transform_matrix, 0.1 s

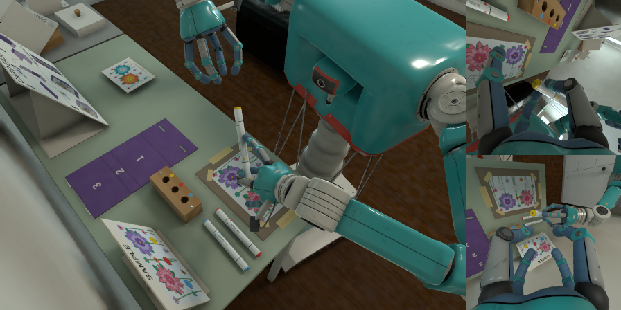R 456 4 359, -9 55 -83, 60 70 39, 44, tips 0 -29 123, 29 0 123, 0 29 123, -29 0 123. L 456 131 181, 12 -82 -56, 97 -4 26, 9, tips 0 11 122, 76 0 122, 0 -11 122, -76 0 121. Base. Camera 679 428 740, -31 -51 -80, -87 49 3
right matrix: -0.796 0.597 -0.095 0.456 0.458 0.698 0.550 0.004 0.395 0.395 -0.830 0.359; gripper: 0.044; thumb: 0.000 -0.029 0.123; index: 0.029 0.000 0.123; middle: 0.000 0.029 0.123; ring: -0.029 0.000 0.123
left matrix: 0.232 0.965 0.121 0.456 0.573 -0.035 -0.819 0.131 -0.786 0.259 -0.561 0.181; gripper: 0.009; thumb: 0.000 0.011 0.122; index: 0.076 0.000 0.122; middle: 0.000 -0.011 0.122; ring: -0.076 0.000 0.121
base: 0.000 0.000 0.000

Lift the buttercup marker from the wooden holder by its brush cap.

right matrix: -0.800 0.593 -0.096 0.456 0.445 0.692 0.569 0.026 0.403 0.412 -0.817 0.343
left matrix: 0.044 0.991 0.128 0.443 0.505 0.089 -0.859 0.129 -0.862 0.102 -0.496 0.191; gripper: 0.000; thumb: 0.000 -0.010 0.107; middle: 0.000 0.018 0.099; ring: -0.076 0.000 0.122
